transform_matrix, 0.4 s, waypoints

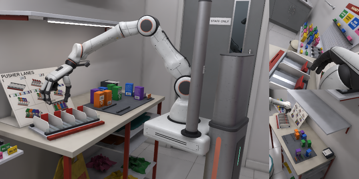R 621 375 141, 1 4 -100, 19 98 4, 72, tips 21 20 177, 34 113 178, 9 114 178, -14 58 93, -30 56 84. Base. Camera -509 1142 513, 61 -76 -22, -78 -63 5
matrix: -0.982 0.186 0.011 0.621 0.186 0.982 0.035 0.375 -0.004 0.037 -0.999 0.141; gripper: 0.072; thumb: 0.021 0.020 0.177; index: 0.034 0.113 0.178; middle: 0.009 0.114 0.178; ring: -0.014 0.058 0.093; little: -0.030 0.056 0.084
base: 0.000 0.000 0.000

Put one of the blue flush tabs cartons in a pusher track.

matrix: -0.878 0.479 0.011 0.671 0.479 0.878 0.017 0.227 -0.002 0.020 -1.000 0.147; gripper: 0.073; ring: -0.014 0.057 0.094; little: -0.030 0.055 0.085
